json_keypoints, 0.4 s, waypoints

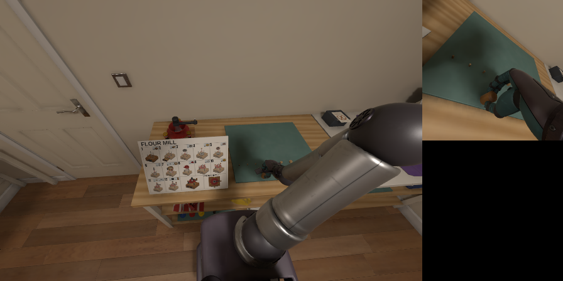R 359 -177 52, 1 0 -100, 98 -20 1, 19, tips 15 29 124, 24 62 126, 7 63 125, -10 40 64, -21 39 57. Base. Camera 18 147 758, 65 -5 -76, -8 -100 0
{"arm": {"points": [358.7, -177.1, 171.7, 340.3, -173.4, 51.6, 378.5, -181.4, 51.8], "thumb": [15.1, 28.9, 124.4], "index": [23.8, 62.3, 125.8], "middle": [6.7, 63.5, 125.3], "ring": [-10.2, 40.3, 63.7], "little": [-21.2, 39.3, 57.2]}, "base": [0.0, 0.0, 0.000]}

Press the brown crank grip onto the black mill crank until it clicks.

{"arm": {"points": [358.7, -177.2, 183.3, 347.8, -175.1, 63.2, 371.1, -179.9, 63.4], "thumb": [16.2, 43.6, 120.5], "index": [22.8, 54.3, 123.8], "middle": [5.6, 56.4, 123.4], "ring": [-10.1, 40.3, 59.4], "little": [-20.9, 39.7, 54.1]}}
